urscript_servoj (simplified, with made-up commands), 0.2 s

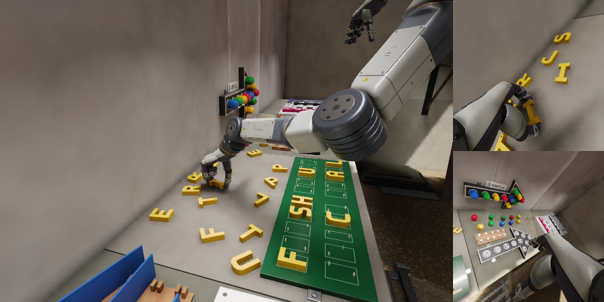R joints 99 10 -76 100 -116 102 -96, 516 59 461, 0 0 -100, 100 0 0, 96, tips 15 -12 123, 21 106 124, 4 106 125, -13 107 122, -28 104 102. L joints -17 46 15 82 29 -45 34, 405 631 25, 0 0 -100, -77 -64 0, 50, tips 15 -15 124, 23 -80 126, 6 -80 125, -10 -40 60, -21 -40 54. Torso joints 883. Base. Camera -345 784 413, 91 -22 -34, -25 -97 -3
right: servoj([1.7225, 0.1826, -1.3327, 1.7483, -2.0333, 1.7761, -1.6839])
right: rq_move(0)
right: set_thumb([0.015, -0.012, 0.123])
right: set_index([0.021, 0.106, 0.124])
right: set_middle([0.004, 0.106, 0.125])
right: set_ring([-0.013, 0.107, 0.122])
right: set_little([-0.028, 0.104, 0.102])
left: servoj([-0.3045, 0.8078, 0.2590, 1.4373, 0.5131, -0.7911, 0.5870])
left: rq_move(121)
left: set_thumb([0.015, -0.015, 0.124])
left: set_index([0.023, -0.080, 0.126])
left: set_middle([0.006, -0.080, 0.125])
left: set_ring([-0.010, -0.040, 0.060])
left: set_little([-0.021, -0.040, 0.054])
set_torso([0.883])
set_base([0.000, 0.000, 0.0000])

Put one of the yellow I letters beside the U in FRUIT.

right: servoj([1.7224, 0.1840, -1.3324, 1.7497, -2.0331, 1.7761, -1.6838])
left: servoj([-0.3441, 0.8055, 0.3001, 1.5702, 0.4769, -0.8937, 0.6501])
left: rq_move(161)
left: set_thumb([0.016, -0.032, 0.122])
left: set_index([0.023, -0.071, 0.124])
left: set_middle([0.006, -0.072, 0.124])
left: set_ring([-0.010, -0.040, 0.058])
left: set_little([-0.021, -0.041, 0.052])
set_base([0.000, 0.000, 0.0001])
